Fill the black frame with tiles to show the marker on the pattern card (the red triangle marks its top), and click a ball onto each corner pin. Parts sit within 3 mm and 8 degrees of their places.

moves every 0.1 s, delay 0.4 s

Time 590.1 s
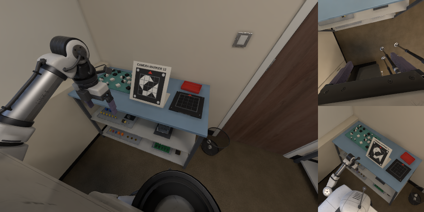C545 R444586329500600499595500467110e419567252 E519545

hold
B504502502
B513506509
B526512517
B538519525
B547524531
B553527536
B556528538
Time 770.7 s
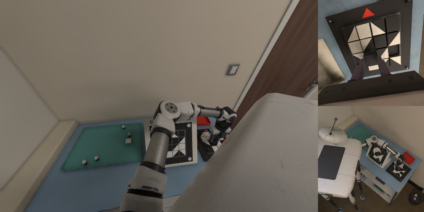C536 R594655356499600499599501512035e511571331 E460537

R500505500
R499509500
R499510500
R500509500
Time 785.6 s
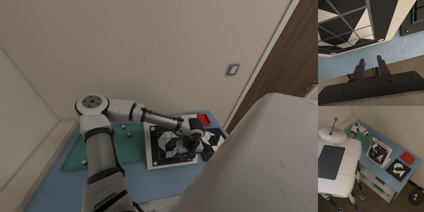C536 R534640319500600499600500508035e447556317 E460537

R435501500499493500500e461501435
R435502501500493501500e469501436
R435504502500493501500e477502440
R435505504500492501500e482503443
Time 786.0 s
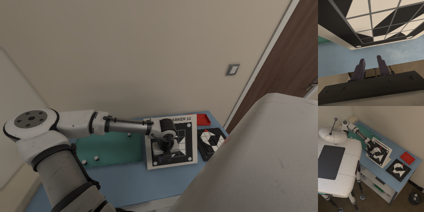C536 R504638318500600500598500520035e418555288 E460537

R435506504500492501500e487505449
R436507504500492500500e492506455
R436507505500493500500e495506462
R436508505500493501500e497507469
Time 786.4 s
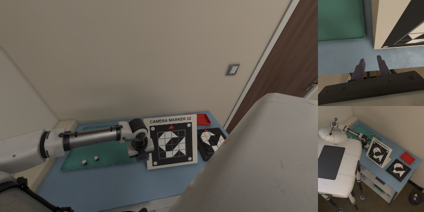C536 R480639318501600499596499528035e409555268 E460537

R436509506500492501500e497509475
R437511506500492501500e498510483
R437512506500492501500e498510487
R437513507500493501500e498511493
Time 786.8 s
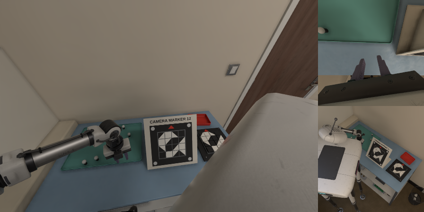C536 R453642321501600499592499539035e405558248 E460537

R438513507500493500500e497514496
R441515507500493500500e497514501
R447515507501494501500
R461512506501496501500
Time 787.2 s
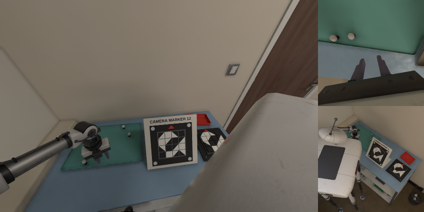C536 R423647323501600499586500550035e403564239 E460537

R475508504500497501500
R488504503
hold
hold
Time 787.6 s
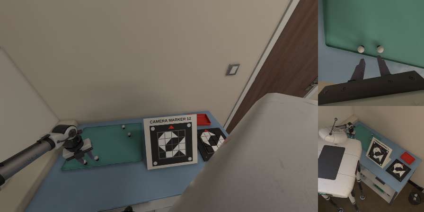C536 R401653326502600499582499557035e402569239 E460537

R501500500
R500501500
R500507500
R500513500
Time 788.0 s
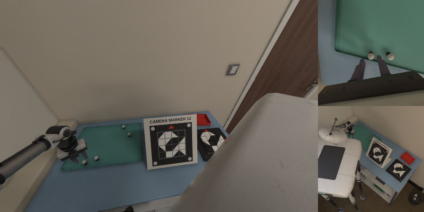C536 R394655327501600499580500559035e402571241 E460537

R501515500
R500513500e500503502
R500510500e500501501
R500507501
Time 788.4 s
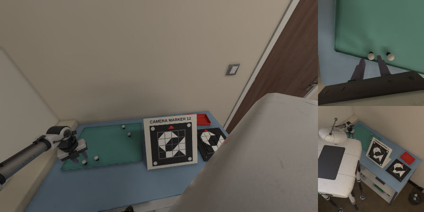C536 R395656327501600499580500559035e402572241 E460537

hold
hold
hold
R500500499500500500465
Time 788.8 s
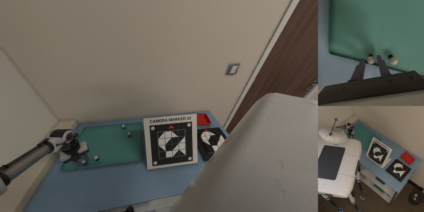C536 R395661327501600499580500559035e402573242 E460537

hold
hold
hold
hold
hold
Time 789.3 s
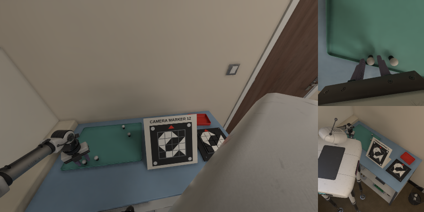C536 R395662327501600499580500559035e401574242 E460537

hold
hold
R500490500
R502478500
R512465498500503500500
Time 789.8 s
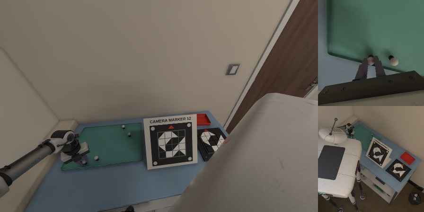C536 R395662327501600499580500559020e401574242 E460537

R525459496500506500500e504475490
R541464494500508500500e505474491
R553475494500509500500e505477495
R560483494500509499500
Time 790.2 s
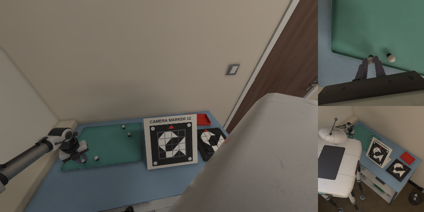C536 R396656327501600499581500559020e402572241 E460537

R561486494500508499500
R562488493500508499500
R563489494499507499500e503487514
R564490495499507499500e503486520
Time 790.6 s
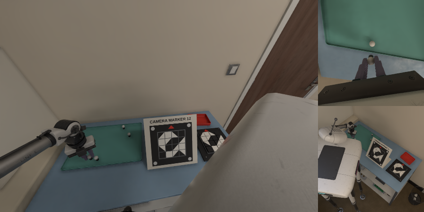C536 R414643324500600500587500549020e404562237 E460537

R564491495500506500500e503488524
R564492495500505500500e499505530
R564492496500505499500e499511536
R564493497500505499500
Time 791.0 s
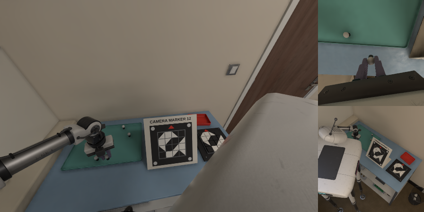C536 R440638321500600499592500539020e405557240 E460537

R564494496500504499500
R565495497500503499500
R564496498500502499500
R564497498500502500500e527505566
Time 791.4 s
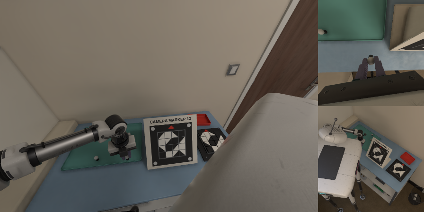C536 R466634319500600500595500532020e405557253 E460537

R564498499e533510567
R565499500e541505565
R565500501e549498560
R565501501500499499500e555497554
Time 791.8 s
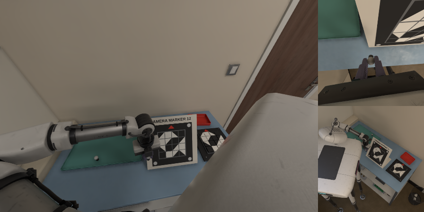C536 R493632318500600500596500528020e412554276 E460537

R564503502500498499500e559500548
R563505504500497499500e561500541
R563506507500496499500
R563509509500494499500
